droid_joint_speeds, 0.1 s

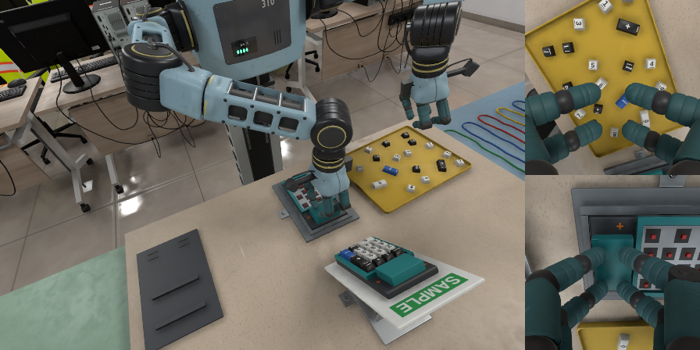R joints 94 13 -111 76 -81 72 60, 512 -34 49, 1 0 -100, -100 0 -1, 10, tips 19 -13 130, 19 13 130, -19 12 130, -19 -12 130. L joints 106 53 -108 109 -91 87 33, 468 248 132, 7 16 -98, 93 -37 0, 17, tips 19 17 109, 19 -16 109, -19 -16 109, -19 16 109. Torso joints 699. Base. Camera 817 -248 543, -67 18 -72, 39 91 -13

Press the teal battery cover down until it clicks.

[-0.02, -0.02, 0.00, -0.05, 0.00, 0.00, -0.03, 0.86, 0.000, 0.000, 0.000, 0.000, 0.000, 0.000, 0.000, 0.000, 0.000, 0.000, -0.009, 0.004, -0.01, -0.02, 0.00, -0.03, 0.01, 0.00, -0.02, 0.85, 0.000, 0.000, 0.000, 0.000, 0.000, 0.000, 0.000, 0.000, 0.000, 0.000, 0.000, 0.000, -0.002, 0.000, 0.000, 0.00]
